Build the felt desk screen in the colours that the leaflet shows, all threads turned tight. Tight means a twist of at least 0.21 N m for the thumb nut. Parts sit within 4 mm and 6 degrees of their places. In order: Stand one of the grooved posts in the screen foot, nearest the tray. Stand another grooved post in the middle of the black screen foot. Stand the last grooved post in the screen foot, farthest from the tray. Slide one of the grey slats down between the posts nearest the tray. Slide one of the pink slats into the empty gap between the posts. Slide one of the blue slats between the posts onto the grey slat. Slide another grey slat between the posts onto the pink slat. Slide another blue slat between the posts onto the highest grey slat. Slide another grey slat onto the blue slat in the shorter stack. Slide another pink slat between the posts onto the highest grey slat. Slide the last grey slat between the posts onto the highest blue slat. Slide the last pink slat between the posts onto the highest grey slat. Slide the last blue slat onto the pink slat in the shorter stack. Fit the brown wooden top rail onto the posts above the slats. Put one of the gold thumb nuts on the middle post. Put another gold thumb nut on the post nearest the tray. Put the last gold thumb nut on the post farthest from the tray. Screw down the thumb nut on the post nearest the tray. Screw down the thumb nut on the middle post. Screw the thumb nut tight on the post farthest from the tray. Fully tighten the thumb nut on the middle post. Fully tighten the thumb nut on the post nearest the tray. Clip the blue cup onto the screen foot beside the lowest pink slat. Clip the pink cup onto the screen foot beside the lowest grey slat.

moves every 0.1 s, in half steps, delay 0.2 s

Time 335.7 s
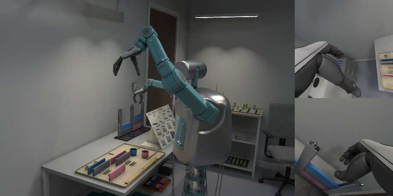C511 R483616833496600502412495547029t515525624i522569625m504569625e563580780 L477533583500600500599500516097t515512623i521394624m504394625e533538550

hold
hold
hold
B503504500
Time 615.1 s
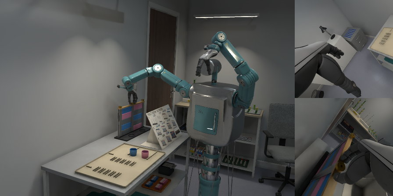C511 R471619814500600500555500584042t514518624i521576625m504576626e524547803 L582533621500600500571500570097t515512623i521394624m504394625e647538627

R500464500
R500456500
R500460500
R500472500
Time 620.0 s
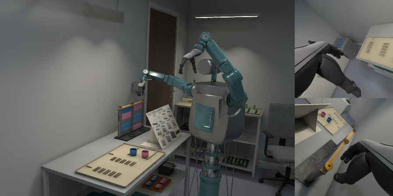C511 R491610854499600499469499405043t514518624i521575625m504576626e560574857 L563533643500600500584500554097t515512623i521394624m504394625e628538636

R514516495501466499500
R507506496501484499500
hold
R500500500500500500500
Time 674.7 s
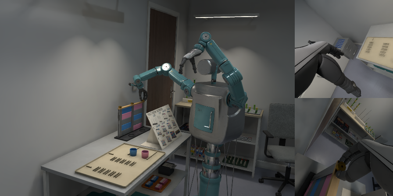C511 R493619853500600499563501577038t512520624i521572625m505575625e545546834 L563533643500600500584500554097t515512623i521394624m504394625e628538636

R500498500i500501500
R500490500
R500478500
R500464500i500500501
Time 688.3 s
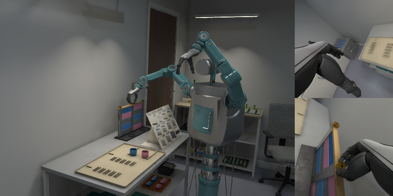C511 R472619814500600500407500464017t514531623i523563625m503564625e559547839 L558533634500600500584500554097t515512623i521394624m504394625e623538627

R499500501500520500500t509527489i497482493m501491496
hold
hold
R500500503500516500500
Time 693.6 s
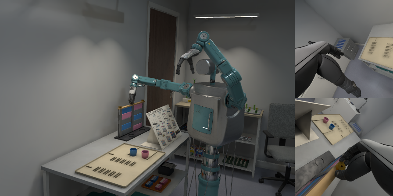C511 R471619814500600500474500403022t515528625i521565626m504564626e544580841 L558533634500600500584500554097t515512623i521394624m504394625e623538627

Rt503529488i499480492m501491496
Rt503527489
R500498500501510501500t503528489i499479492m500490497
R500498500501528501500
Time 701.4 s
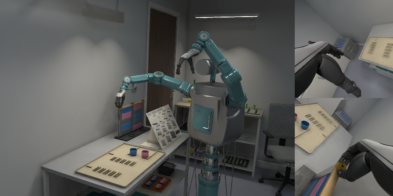C511 R449619775500600500450500414018t511531623i522563624m504565624e526564817 L558533634500600500584500554097t515512623i521394624m504394625e623538627

R496498501500502500500
R496498501500516500500
R496498501500530500500
R497498500500524500500t511527489i497482493
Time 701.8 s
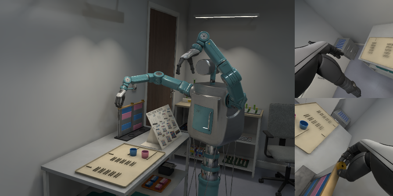C511 R449619775500600500446500416017t511532623i523564625m504565624e527563818 L558533634500600500584500554097t515512623i521394624m504394625e623538627

hold
hold
R497500503501520501500t512527489
R497500503501536501500
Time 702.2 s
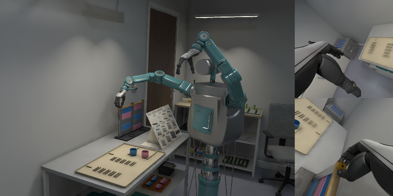C511 R449619775500600500438500422018t511532623i522564625m503565624e528562819 L558533634500600500584500554097t515512623i521394624m504394625e623538627

R497498503500528500500
hold
hold
Rt512527488
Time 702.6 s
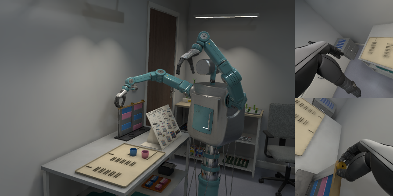C511 R449619774500600500426500433018t513531623i522564625m503565624e530559820 L558533634500600500584500554097t515512623i521394624m504394625e623538627

R496500504501504501500
R496500504501518501500
R497500503500530500500e508464488
R497500503500524500500
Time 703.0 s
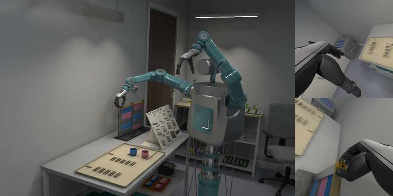C511 R449619774500600500421500438018t515532623i522564625m503565624e531558820 L558533634500600500584500554097t515512623i521394624m504394625e623538627

hold
hold
hold
R496498504501514499500
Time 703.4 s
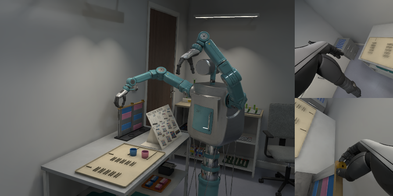C511 R449619774500600500418500443018t515532623i522564625m503565625e531554819 L558533634500600500584500554097t515512623i521394624m504394625e623538627

R496500504501524499500
R496500504501520501500
hold
hold
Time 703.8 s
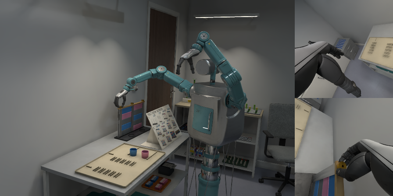C511 R449619774500600500412500452018t514531623i522564625m503565625e532551817 L558533634500600500584500554097t515512623i521394624m504394625e623538627

hold
Rt509521492i498486495m501493497
Rt503507498i499495499m500498499
Rt500499500i500501500m500501500
Rt500499500i500501500
Rt501499500i500501500m500502500
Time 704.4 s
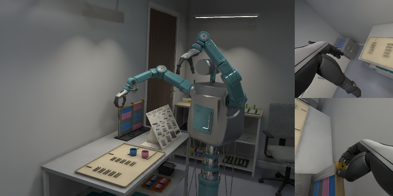C511 R449619775500600500412500453022t514529623i522566625m503566625e532550817 L558533634500600500584500554097t515512623i521394624m504394625e623538627

Rt500499500i500501500m500503500
Rt500493500i500505500m500506500
R500500500t500488501i499510500m500508501
Rt501490501
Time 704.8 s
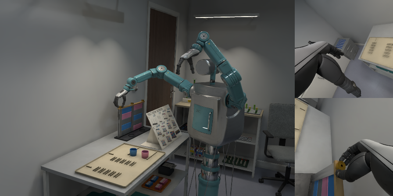C511 R449619775500600500412500453026t514527623i522568625m503569625e532550817 L558533634500600500584500554097t515512623i521394624m504394625e623538627

Rt501495501i499504500
Rm501501500
hold
R500498500
R500492500
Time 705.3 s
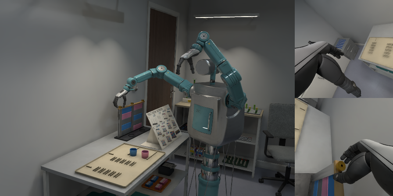C511 R449619775500600501411500453042t515518625i521575625m504575625e532550817 L558533634500600500584500554097t515512623i521394624m504394625e623538627

R500484500
R500474500
R500466500
R500468500
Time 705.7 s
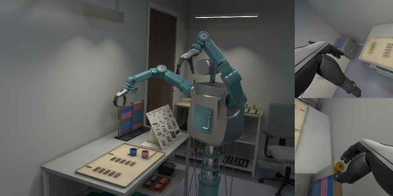C511 R449616775500600500411500453042t515518625i521575625m504575625e532549817 L558533634500600500584500554097t515512623i521394624m504394625e623538627

R500478500
R500490500
hold
hold
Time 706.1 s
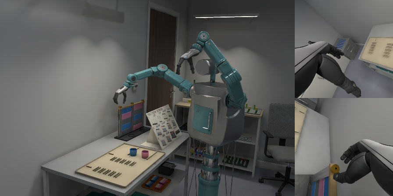C511 R449611775500600500411500453042t515518625i521575625m504575625e533548817 L558533634500600500584500554097t515512623i521394624m504394625e623538627

hold
R500498503
R500496508
R501490516500502500500
R503486524500504500500
R506482533501504501500
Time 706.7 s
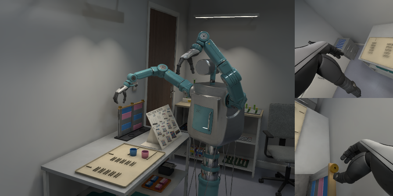C511 R449610777500600501411500454042t515518625i521575625m504575625e534548818 L558533634500600500584500554097t515512623i521394624m504394625e623538627

R507480540501504501500
R509478546500504500500
R510478550500504500500
R513478556500506500500e525516539
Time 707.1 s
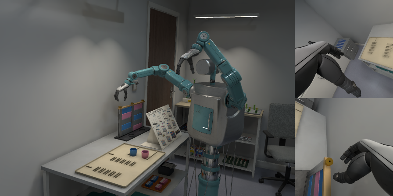C511 R451605786499600501410499457042t515518625i521575625m504575625e538548823 L558533634500600500584500554097t515512623i521394624m504394625e623538627

R517480557500506500500
R519484556499504499500
R522488553499504499500e527524538
R523492549499504499500e525532539
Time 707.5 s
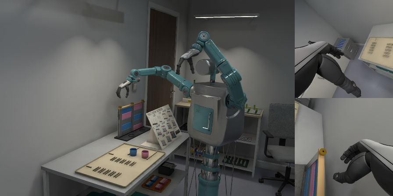C511 R454601798499600500408499460042t515518625i521575625m504575625e543551831 L558533634500600500584500554097t515512623i521394624m504394625e623538627

R525498545497502497500e522536536
R525502537496500496500e517540530
R524506527497498494500e512544525
R522508518497496494500e508546520
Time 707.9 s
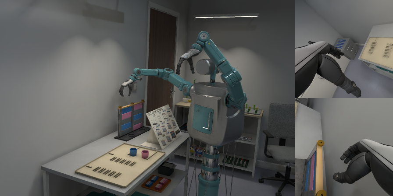C511 R459601806501600497408499461042t515518625i521575625m504575625e548559839 L558533634500600500584500554097t515512623i521394624m504394625e623538627

R518508508497494497500e505550517
R516506496497492497500e495552510
R515504487499490496500e489548502
R511502479500488497500e483544496
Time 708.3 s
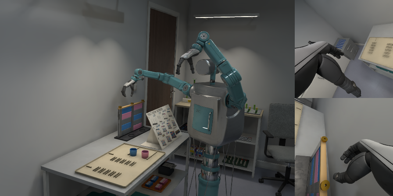C511 R464602808504600495410501457042t515518625i521575625m504575625e549570843 L558533634500600500584500554097t515512623i521394624m504394625e623538627

R507496472500486500500e478540493
R506490465501486501500e474534486
R503480459504486502500e471530480
R502476458506486503500e466526477
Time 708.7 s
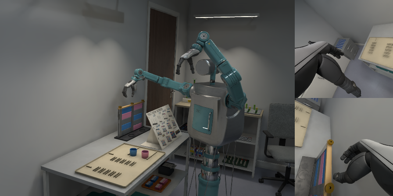C511 R465601802504600496414501449042t515518625i521575625m504575625e545578841 L558533634500600500584500554097t515512623i521394624m504394625e623538627

R501468456505484506500e469514475 Le503498500
R502464458508486506500e467508473
R503456459510486508500e467498473
R503454462508488509500e472496472
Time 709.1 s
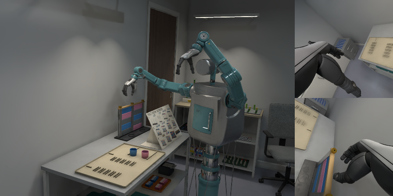C511 R465594792501600502420502439042t515518625i521575625m504575625e538582836 L558533634500600500584500554097t515512623i521394624m504394625e623538627

R504452466508490509500e474492475
R504454469508490509500e477490475
R505454473509492510500e480484478
R507458478508494509500e482482481
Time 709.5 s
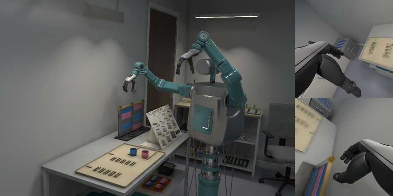C511 R466584785493599508425500433042t515518625i521575625m504575625e533580830 L558533634500600500584500554097t515512623i521394624m504394625e623538627

R508460482507496507500e485482484
R506466486507496507500e488486484
R503472489505496506500e489490488
R503480492504498504500e492492488
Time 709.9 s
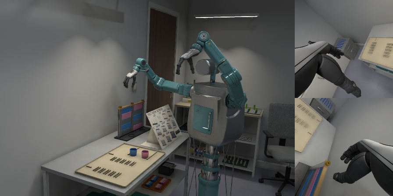C511 R467576782487598513428500431042t515518625i521575625m504575625e530577826 L558533634500600500584500554097t515512623i521394624m504394625e623538627

R503486494e496494493
R503492497501500501500e497496497
Re499498499
hold
